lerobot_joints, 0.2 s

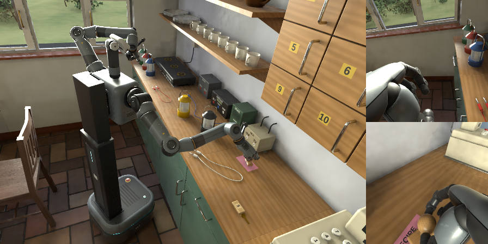R joints -8 56 24 87 26 -74 92, 435 -754 972, 44 1 -90, -17 -98 -9, 14, tips 17 25 108, 26 66 109, 6 45 64, -13 42 57. L joints 16 134 16 125 -75 96 -41, 401 282 1234, 41 -5 -91, 3 -100 7, 13, tips 17 -26 107, 26 -67 109, 6 -44 75, -13 -40 67. Torso joints 681. Base. Camera -613 -1146 1892, 61 55 -57, 70 -71 7
{"right_j1.pos": -8.4, "right_j2.pos": 56.2, "right_j3.pos": 24.4, "right_j4.pos": 87.2, "right_j5.pos": 25.9, "right_j6.pos": -74.3, "right_j7.pos": 92.2, "right_grip.pos": 15, "right_thumb_x.pos": 16.6, "right_thumb_y.pos": 24.5, "right_thumb_z.pos": 108.0, "right_index_x.pos": 25.7, "right_index_y.pos": 65.7, "right_index_z.pos": 109.5, "right_middle_x.pos": 5.6, "right_middle_y.pos": 44.9, "right_middle_z.pos": 63.5, "right_ring_x.pos": -13.5, "right_ring_y.pos": 42.0, "right_ring_z.pos": 57.1, "left_j1.pos": 15.6, "left_j2.pos": 133.7, "left_j3.pos": 16.3, "left_j4.pos": 124.7, "left_j5.pos": -75.5, "left_j6.pos": 96.0, "left_j7.pos": -41.5, "left_grip.pos": 14, "left_thumb_x.pos": 17.1, "left_thumb_y.pos": -25.8, "left_thumb_z.pos": 107.3, "left_index_x.pos": 25.8, "left_index_y.pos": -66.6, "left_index_z.pos": 108.6, "left_middle_x.pos": 5.6, "left_middle_y.pos": -43.9, "left_middle_z.pos": 75.0, "left_ring_x.pos": -13.1, "left_ring_y.pos": -40.2, "left_ring_z.pos": 66.8, "t1.pos": 681.0, "forward.pos": 0.0, "left.pos": 0.0, "turn_left.pos": 0.0}

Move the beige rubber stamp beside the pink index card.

{"right_j1.pos": -6.6, "right_j2.pos": 59.8, "right_j3.pos": 24.6, "right_j4.pos": 77.4, "right_j5.pos": 29.6, "right_j6.pos": -68.8, "right_j7.pos": 87.4, "right_grip.pos": 0, "right_thumb_x.pos": 18.3, "right_thumb_y.pos": 27.8, "right_thumb_z.pos": 106.0, "right_index_x.pos": 24.7, "right_index_y.pos": 58.7, "right_index_z.pos": 107.2, "right_middle_x.pos": 5.6, "right_middle_y.pos": 45.0, "right_middle_z.pos": 63.5, "right_ring_x.pos": -13.2, "right_ring_y.pos": 41.2, "right_ring_z.pos": 57.5, "left_j1.pos": 15.6, "left_j2.pos": 133.7, "left_j3.pos": 16.3, "left_j4.pos": 124.6, "left_j5.pos": -75.5, "left_j6.pos": 96.0, "left_j7.pos": -41.5, "left_grip.pos": 14, "left_thumb_x.pos": 17.2, "left_thumb_y.pos": -25.2, "left_thumb_z.pos": 107.8, "left_index_x.pos": 25.4, "left_index_y.pos": -67.3, "left_index_z.pos": 108.7, "left_middle_x.pos": 5.6, "left_middle_y.pos": -44.1, "left_middle_z.pos": 75.6, "left_ring_x.pos": -13.3, "left_ring_y.pos": -40.7, "left_ring_z.pos": 66.6, "t1.pos": 680.8, "forward.pos": 0.0, "left.pos": 0.0, "turn_left.pos": 0.0}
